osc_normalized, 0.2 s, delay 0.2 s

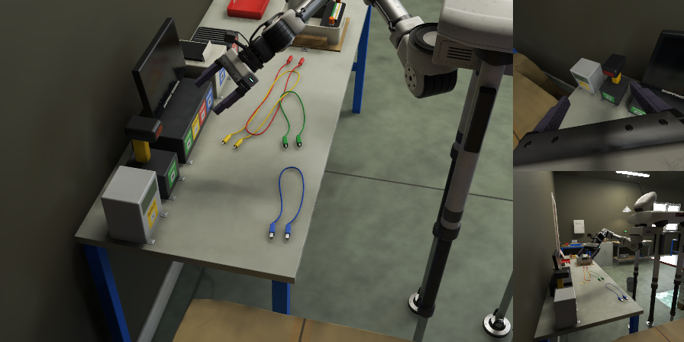R 753 207 292, 63 58 -52, 69 -72 3, 110. Base. Camera 203 1445 1314, 24 -68 -69, -95 -31 -2

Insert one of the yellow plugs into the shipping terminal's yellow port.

[0.031, -0.191, -0.199, -0.189, 0.092, 0.077, -1.00, 0.000, 0.000, 0.000]
